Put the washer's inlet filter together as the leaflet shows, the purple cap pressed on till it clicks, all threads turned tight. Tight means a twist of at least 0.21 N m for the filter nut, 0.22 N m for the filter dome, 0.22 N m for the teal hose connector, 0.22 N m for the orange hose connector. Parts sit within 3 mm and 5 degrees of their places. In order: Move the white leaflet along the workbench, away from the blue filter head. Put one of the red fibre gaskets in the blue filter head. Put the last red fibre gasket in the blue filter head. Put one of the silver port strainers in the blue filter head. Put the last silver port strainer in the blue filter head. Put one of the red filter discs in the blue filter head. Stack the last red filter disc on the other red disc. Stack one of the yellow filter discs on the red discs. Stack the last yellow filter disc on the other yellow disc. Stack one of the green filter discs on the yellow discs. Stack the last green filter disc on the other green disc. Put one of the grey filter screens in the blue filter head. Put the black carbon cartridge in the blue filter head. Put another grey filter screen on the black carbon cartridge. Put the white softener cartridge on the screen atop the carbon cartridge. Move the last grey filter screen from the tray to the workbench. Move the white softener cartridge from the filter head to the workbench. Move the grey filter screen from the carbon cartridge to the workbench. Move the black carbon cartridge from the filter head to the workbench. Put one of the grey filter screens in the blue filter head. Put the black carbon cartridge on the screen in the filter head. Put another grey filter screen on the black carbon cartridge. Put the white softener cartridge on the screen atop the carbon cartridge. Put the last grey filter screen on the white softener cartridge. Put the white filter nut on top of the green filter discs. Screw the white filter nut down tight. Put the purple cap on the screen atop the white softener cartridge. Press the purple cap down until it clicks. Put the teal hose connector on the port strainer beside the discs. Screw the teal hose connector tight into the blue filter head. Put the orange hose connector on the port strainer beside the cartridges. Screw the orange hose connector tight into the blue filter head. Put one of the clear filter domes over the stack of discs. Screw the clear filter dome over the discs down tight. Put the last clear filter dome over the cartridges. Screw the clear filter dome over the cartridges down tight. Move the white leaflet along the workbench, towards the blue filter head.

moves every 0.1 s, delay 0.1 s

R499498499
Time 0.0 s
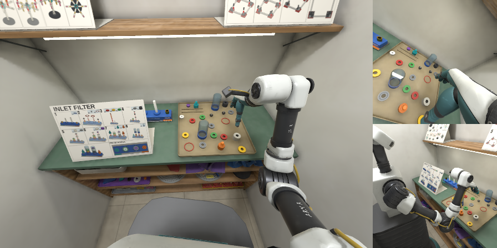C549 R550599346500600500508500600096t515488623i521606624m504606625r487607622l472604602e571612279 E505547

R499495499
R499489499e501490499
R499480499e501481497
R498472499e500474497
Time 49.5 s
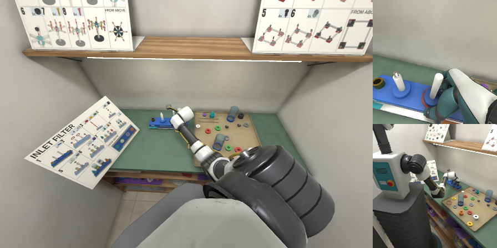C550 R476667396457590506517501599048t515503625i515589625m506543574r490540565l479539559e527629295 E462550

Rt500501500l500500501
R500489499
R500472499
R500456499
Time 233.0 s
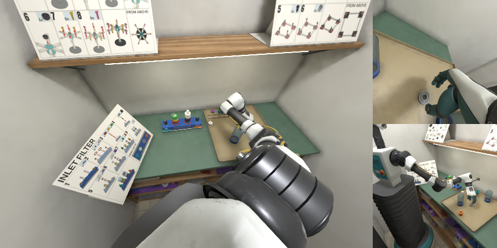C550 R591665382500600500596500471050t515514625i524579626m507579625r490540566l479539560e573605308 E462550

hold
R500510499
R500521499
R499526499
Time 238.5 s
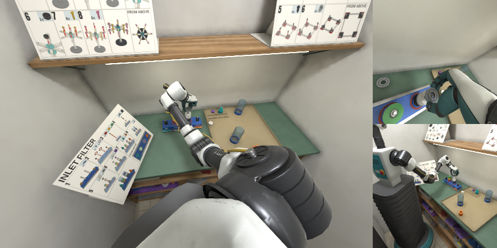C550 R499641396500600500563500578034t515520624i524569625m507570625r490541561l479540555e515620307 E462550

R499510499
R499509498
R499504498
hold
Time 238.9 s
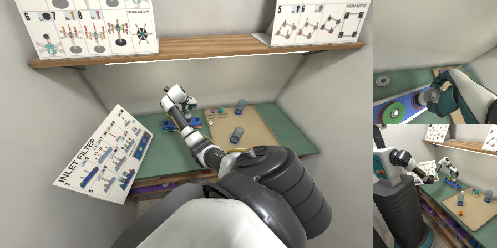C550 R499646396500600500563500578034t515521624i524569625m507570625r490541561l479540555e515621306 E462550

hold
R500495498
R500491499
R500486499
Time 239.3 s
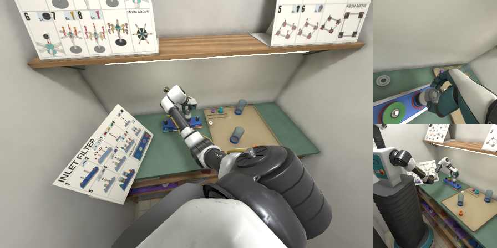C550 R499646396500600500563500578034t515521624i524569625m507570625r490541561l479540555e516621306 E462550

R500483499
R500482498
R500481498501498500500
R499478496500494500500
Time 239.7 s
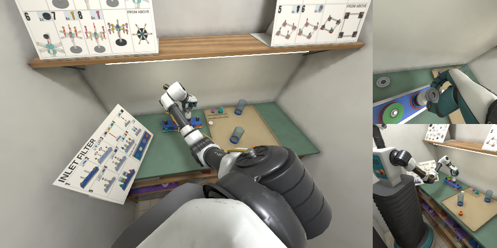C550 R499640396500600500563500578034t515521624i524569625m507570625r490541561l479540555e515619308 E462550

R499477492500489500500
R498485485500485500500
R497496477500482499500
R495510472500481500500
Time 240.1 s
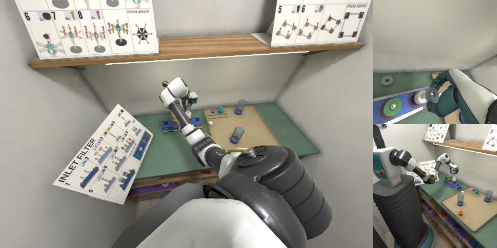C550 R498633393500600500552500585034t515521624i524569625m507570625r490541561l479540555e518620307 E462550

R494520470500480500500
R494530469500480500500
R494536468500480500500
R495540468500481500500
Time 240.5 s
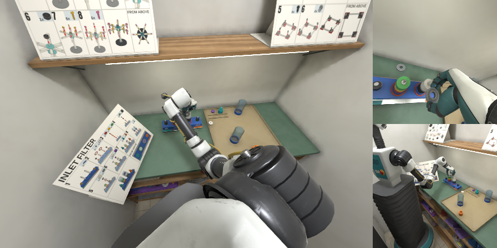C550 R496641382500600500528500596034t515521624i524569625m507570625r490541561l479540555e525628296 E462550

R495542470500482501500
R495543473500482501500
R495544476500482501500
R496542481500482500500
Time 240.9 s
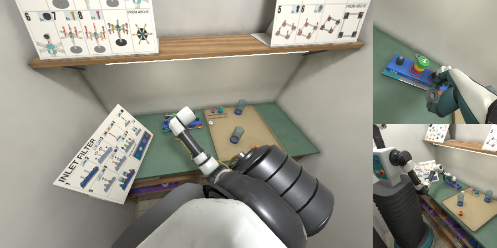C550 R494659370500600500500500600034t515521624i524569625m507570625r490541561l479540555e535635278 E462550

R497537486500484500500
R498522493500490500500
R499509497
hold
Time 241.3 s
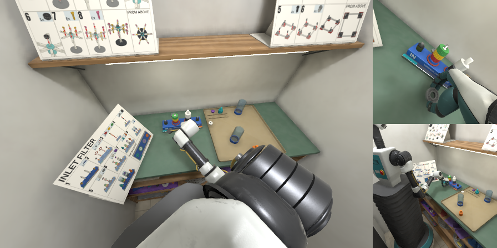C550 R494672366500600500482500598034t515521624i524569625m507570625r490541561l479540555e539635273 E462550

hold
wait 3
R500499500
R499499501
hold
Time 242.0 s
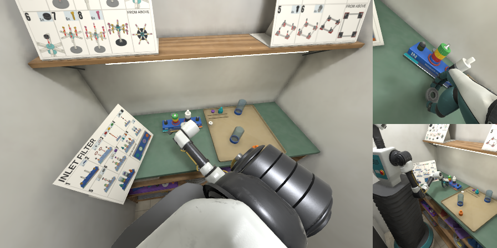C550 R494672366500600500482500598034t515521624i524569625m507570625r490541561l479540555e539635273 E462550

hold
hold
R500505499
R500510499
R500513499
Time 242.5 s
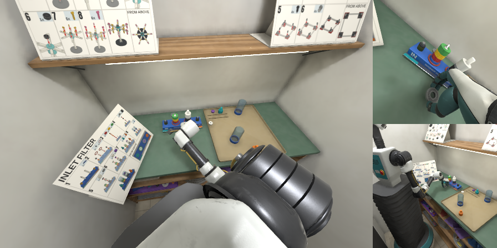C550 R494674366500600500482500598034t515521624i524569625m507570625r490541561l479540555e539635273 E462550

R499510499
R499508499
R499505499
hold
